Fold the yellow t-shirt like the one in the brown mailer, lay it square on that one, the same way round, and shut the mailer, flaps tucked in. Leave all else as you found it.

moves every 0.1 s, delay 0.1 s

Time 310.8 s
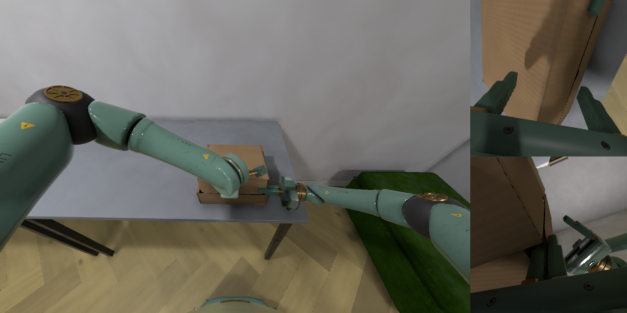C545 R522622332401492505496488401002e602577284 L498614334502584555496555416083e433534307 E500545

L500509505
L500509506
L500509506
L499508505
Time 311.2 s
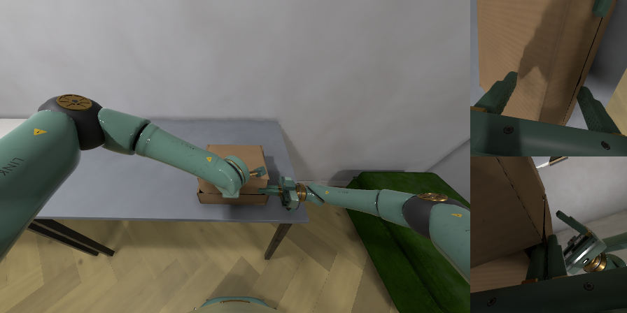C545 R523622332401492505496488401002e602577284 L498618336502584555496555416083e433537307 E500545

L500505503
hold
R500499499501500500500
hold
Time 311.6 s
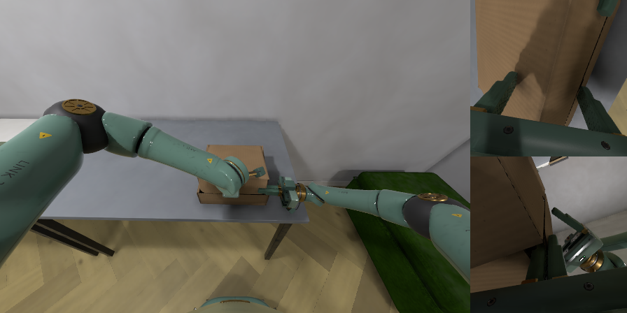C545 R523622332401492506495488401002e602577284 L498619337502584555496555417083e433538307 E500545

hold
L499500500499500500497
hold
L500500500
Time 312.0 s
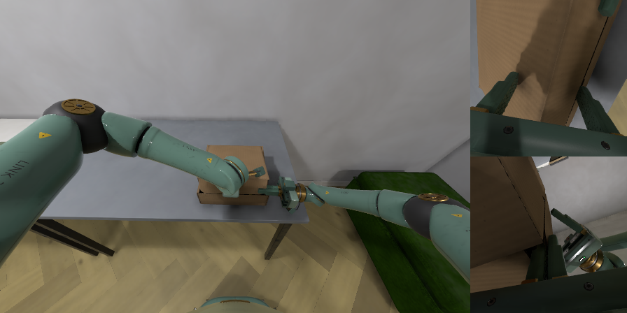C545 R523622332401492506495488401002e602577283 L498619337503584554496554416080e433538307 E500545

L500500500500500500495
L500499501
hold
hold
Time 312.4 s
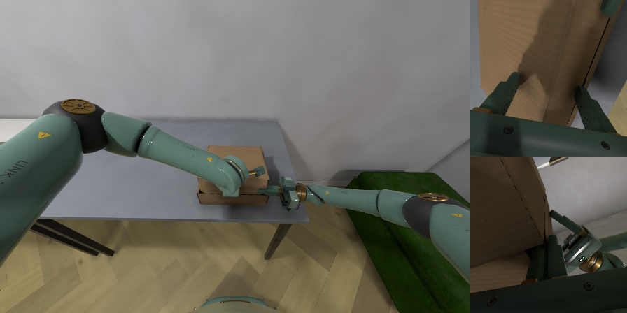C545 R523622332400492506495487401002e602577284 L498619338503584555496555416075e433538307 E500545

L500500501
hold
L500500500500500500497
hold
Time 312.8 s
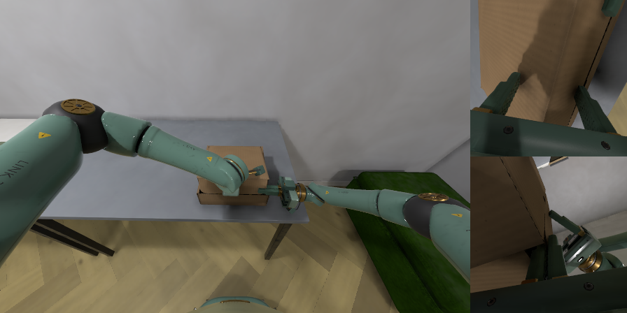C545 R523622332401492506495487401002e602577284 L498619338503584555496555416073e433538307 E500545

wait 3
R500499499
R499500499 L500501499
R499501499503500501500 L500502499
R499501499 L500503500501500500500
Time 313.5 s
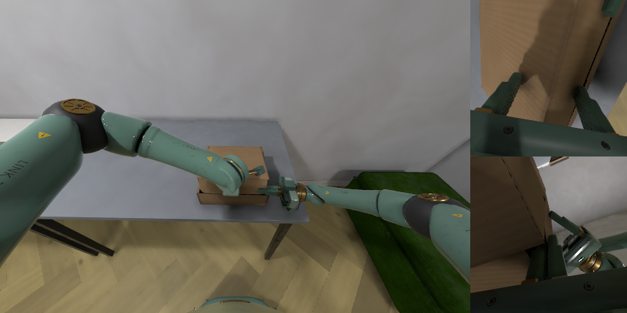C545 R523622332401491506495488401002e602577283 L498619338502584555496555416073e433538307 E500545

R499501499
R499501499503499500500 L500502500
L500502500
R500501498 L500502500
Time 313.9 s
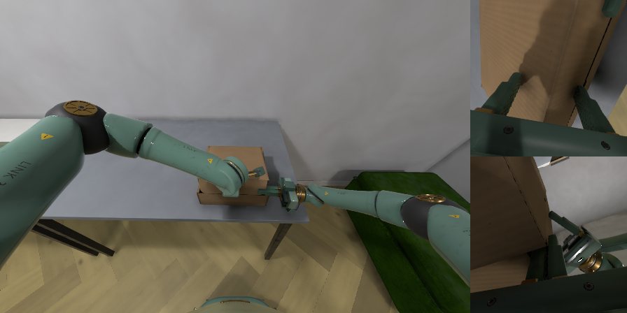C545 R523623332401491506495489401002e601578284 L498620338502583555496556417073e433539308 E500545

hold
L500502500500500500500
hold
hold
R499500498502499500509
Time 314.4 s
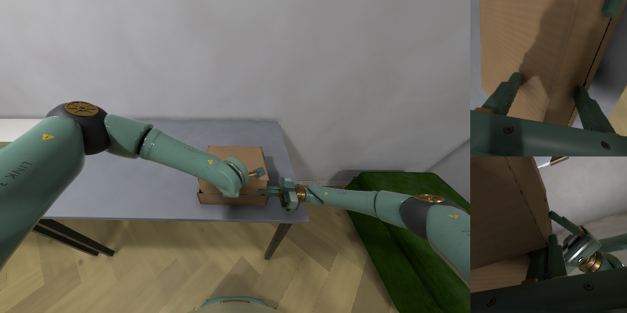C545 R523623332401491506495490401002e601578284 L499620338502583556496556417073e434539308 E500545

hold
R499500498501499500500
R500499499500499500509
R501499499
R503499499
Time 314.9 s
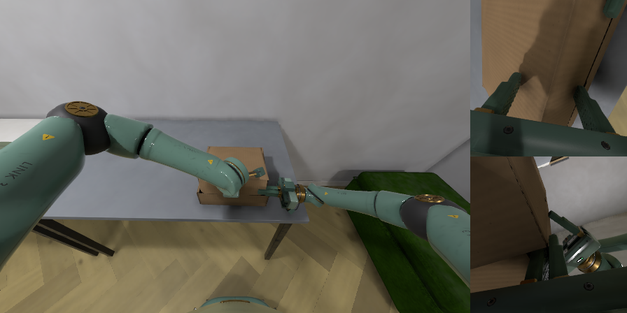C545 R523623332401491506495490401004e601578283 L499620338503583556496556417073e434539308 E500545

R505500499
R507500499500500500509 L499501500
R507500499
R508500499
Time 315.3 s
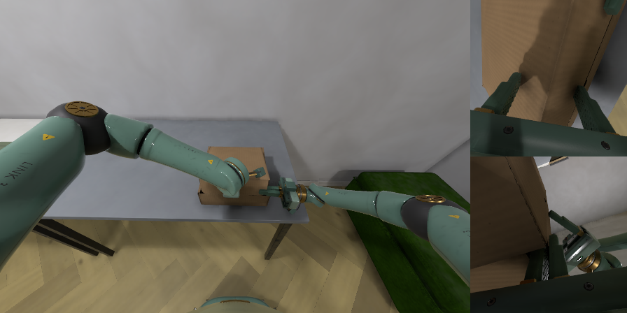C545 R524623332401491506495490401004e602578283 L499620338503583556496556417073e434539308 E500545

R509501499501500500509
R510501499
R510501498
R510501498
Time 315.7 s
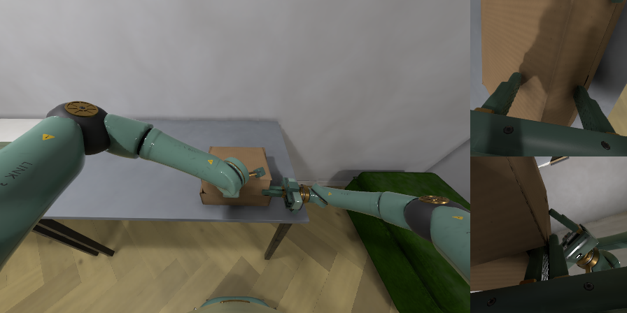C545 R527623332401491506495490401005e603577282 L499620338503583556496556417073e434539308 E500545

R510501499
R510501499500499500509
R508501499
hold
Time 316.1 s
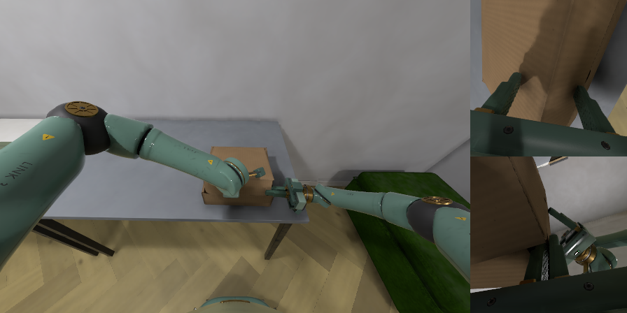C545 R530623332401491505496490401005e604577282 L499620338503583556496556417073e434539308 E500545

hold
hold
L499501501500500500497
L499501501500500500496
L499501501500499500509
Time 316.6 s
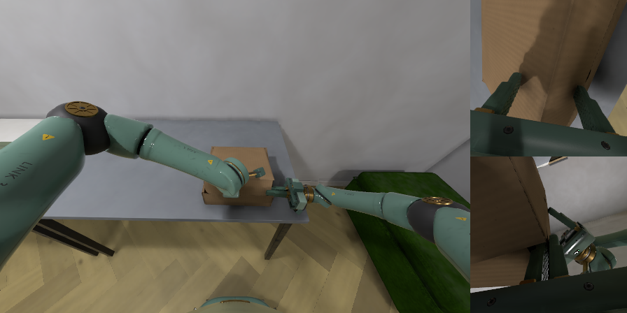C545 R530623332401491505496490401004e604577282 L499620338503583556496556417071e433539308 E500545

hold
L499502501500500500497
L499501502
hold
